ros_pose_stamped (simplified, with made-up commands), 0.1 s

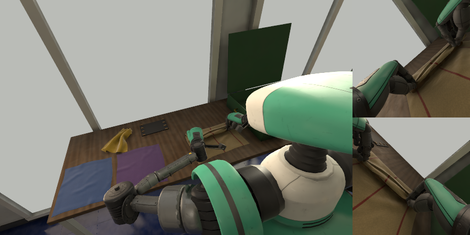R 495 -109 38, 26 6 -96, 93 25 27, 0, tips 13 42 124, 20 48 125, 5 52 125, -13 47 122, -28 50 109. L 486 82 37, 47 -13 -87, -84 22 -49, 0, tips 14 -40 125, 17 -52 126, 5 -48 126, -12 -47 122, -28 -49 109. Base. Camera -90 318 700, 75 -17 -63, -29 -95 -8
right_pose: {position: {x: 0.4953, y: -0.1094, z: 0.0376}, orientation: {x: 0.603, y: 0.786, z: 0.104, w: 0.084}}
right_gripper: {position: 0.0000}
right_thumb: {thumb_x: 0.0133, thumb_y: 0.0425, thumb_z: 0.1238}
right_index: {index_x: 0.0203, index_y: 0.0479, index_z: 0.1248}
right_middle: {middle_x: 0.0048, middle_y: 0.0515, middle_z: 0.1252}
right_ring: {ring_x: -0.0129, ring_y: 0.0470, ring_z: 0.1220}
right_little: {little_x: -0.0280, little_y: 0.0495, little_z: 0.1088}
left_pose: {position: {x: 0.4857, y: 0.0822, z: 0.0372}, orientation: {x: -0.589, y: 0.767, z: -0.202, w: 0.154}}
left_gripper: {position: 0.0000}
left_thumb: {thumb_x: 0.0145, thumb_y: -0.0398, thumb_z: 0.1251}
left_index: {index_x: 0.0174, index_y: -0.0520, index_z: 0.1257}
left_middle: {middle_x: 0.0051, middle_y: -0.0480, middle_z: 0.1260}
left_ring: {ring_x: -0.0124, ring_y: -0.0470, ring_z: 0.1219}
left_little: {little_x: -0.0279, little_y: -0.0487, little_z: 0.1093}
base: {forward: 0.0000, left: 0.0000, turn_left: 0.000}

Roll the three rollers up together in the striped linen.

right_pose: {position: {x: 0.4945, y: -0.1096, z: 0.0372}, orientation: {x: 0.603, y: 0.786, z: 0.104, w: 0.084}}
right_gripper: {position: 0.0010}
right_thumb: {thumb_x: 0.0158, thumb_y: 0.0350, thumb_z: 0.1233}
right_index: {index_x: 0.0212, index_y: 0.0605, index_z: 0.1258}
right_middle: {middle_x: 0.0037, middle_y: 0.0627, middle_z: 0.1251}
right_ring: {ring_x: -0.0138, ring_y: 0.0657, ring_z: 0.1235}
right_little: {little_x: -0.0291, little_y: 0.0658, little_z: 0.1104}
left_pose: {position: {x: 0.4859, y: 0.0822, z: 0.0368}, orientation: {x: -0.589, y: 0.767, z: -0.202, w: 0.154}}
left_gripper: {position: 0.0004}
left_thumb: {thumb_x: 0.0158, thumb_y: -0.0359, thumb_z: 0.1226}
left_index: {index_x: 0.0204, index_y: -0.0575, index_z: 0.1243}
left_middle: {middle_x: 0.0041, middle_y: -0.0636, middle_z: 0.1269}
left_ring: {ring_x: -0.0134, ring_y: -0.0662, ring_z: 0.1234}
left_little: {little_x: -0.0294, little_y: -0.0645, little_z: 0.1104}
base: {forward: 0.0000, left: 0.0001, turn_left: 0.000}
